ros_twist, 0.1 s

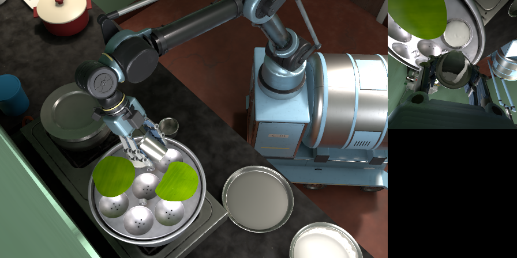R 699 626 330, -42 21 -88, -45 -89 0, 58. Camera 533 1147 1317, 5 -51 -86, -100 -6 -2

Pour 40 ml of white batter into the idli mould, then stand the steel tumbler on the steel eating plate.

twist: {linear: {x: -0.006, y: 0.003, z: 0.013}, angular: {x: -0.27, y: -0.56, z: 0.01}}
gripper: {position: 0.020}
